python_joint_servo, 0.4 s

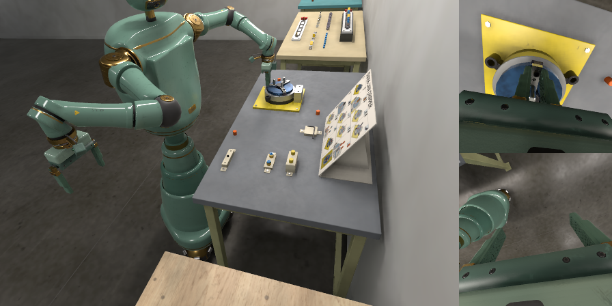R joints 83 17 77 118 38 139 -7, 162 -579 274, 0 0 -100, 0 -100 0, 110. L joints 50 86 -68 110 104 -84 -121, 342 459 103, -1 0 -100, -14 99 0, 15. Torso joints 418. Base. Camera 855 -909 805, -40 67 -63, 89 44 -10
right.servo_j([1.451, 0.301, 1.351, 2.056, 0.671, 2.430, -0.122])
right.gripper.move(0.110)
left.servo_j([0.866, 1.497, -1.183, 1.928, 1.807, -1.470, -2.120])
left.gripper.move(0.015)
torso.move(0.418)
base.move(0.000, 0.000, 0.000)

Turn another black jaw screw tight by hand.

left.servo_j([0.848, 1.502, -1.167, 1.928, 1.809, -1.459, -1.171])
